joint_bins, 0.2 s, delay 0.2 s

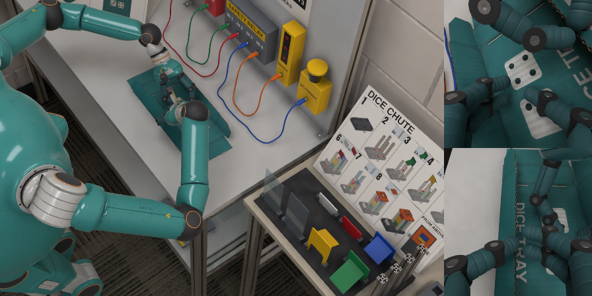R joints 63 37 -38 98 80 -70 52, 493 21 48, 4 68 -73, 100 2 7, 2, tips 0 -7 138, 12 12 142, -12 12 142. L joints 79 50 -64 83 105 -51 1, 566 45 23, 8 -65 -75, -80 41 -44, 14, tips 0 15 144, 12 -16 146, -12 -17 147. Torso joints 441. Base. Camera -88 -1018 1527, 35 46 -81, 82 -58 3

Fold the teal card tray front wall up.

128 127 129 125 130 129 126 0 128 122 132 128 133 130 128 134 130 128 127 128 127 128 127 127 101 128 127 128 128 128 128 128 128 128 128 128 128 128
